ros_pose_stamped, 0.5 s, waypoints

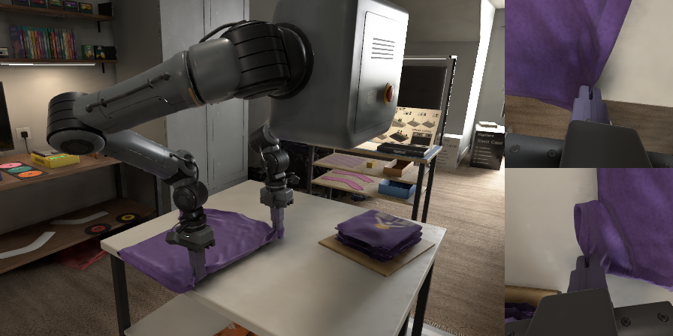R 230 -153 79, -9 0 -100, 100 0 -9, 3. L 284 148 45, -9 0 -100, -100 0 9, 3. Base. Camera -319 726 577, 57 -77 -29, -80 -60 1
right_pose: {position: {x: 0.2302, y: -0.1531, z: 0.0788}, orientation: {x: -0.706, y: -0.706, z: 0.033, w: 0.034}}
right_gripper: {position: 0.0034}
left_pose: {position: {x: 0.2839, y: 0.1484, z: 0.0451}, orientation: {x: 0.708, y: -0.705, z: -0.032, w: 0.032}}
left_gripper: {position: 0.0028}
base: {forward: 0.0000, left: 0.0000, turn_left: 0.000}

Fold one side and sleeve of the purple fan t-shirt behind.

right_pose: {position: {x: 0.2988, y: -0.1523, z: 0.1161}, orientation: {x: -0.704, y: -0.704, z: 0.066, w: 0.067}}
right_gripper: {position: 0.0005}
left_pose: {position: {x: 0.3155, y: 0.1485, z: 0.0625}, orientation: {x: 0.706, y: -0.702, z: -0.066, w: 0.067}}
left_gripper: {position: 0.0055}
base: {forward: 0.0001, left: 0.0001, turn_left: 0.000}
